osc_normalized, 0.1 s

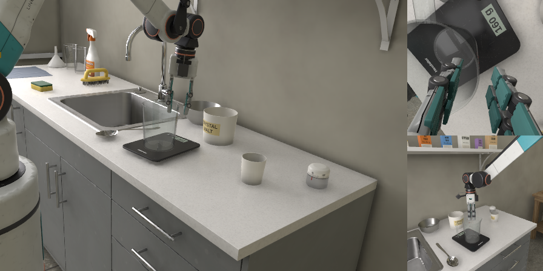R 642 103 162, -6 4 -100, 77 -63 -7, 40. Camera -135 -877 514, 64 69 -34, 75 -65 7

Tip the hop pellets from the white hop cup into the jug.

[0.032, -0.086, 0.062, -0.038, 0.021, 0.028, 0.33]
